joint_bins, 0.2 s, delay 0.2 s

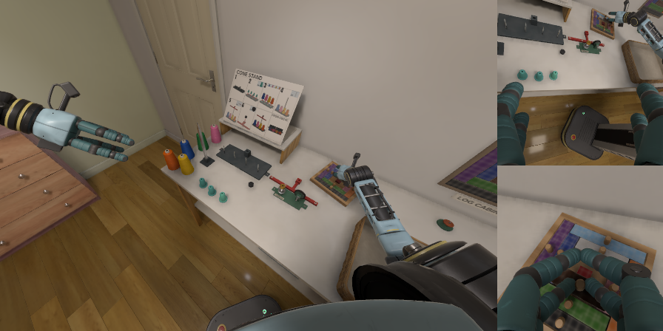R joints -5 34 18 85 10 -49 122, 484 -617 95, 54 -50 -68, -67 -74 1, 0, tips 19 -6 131, 19 7 130, -19 12 131, -19 -12 131. L joints 74 51 -49 84 -64 90 -108, 523 175 434, 2 -74 -68, -82 -40 41, 112, tips 19 66 131, 19 -66 131, -19 -66 131, -19 66 131. Torso joints 778. Base. Camera 130 -25 698, 65 -21 -73, -31 -95 0

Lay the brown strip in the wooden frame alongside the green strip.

129 127 128 125 129 130 127 0 128 128 128 128 128 128 128 128 128 128 128 128 128 128 128 128 128 128 128 255 128 128 128 128 128 128 128 128 128 128 128 128 128 128 128 128
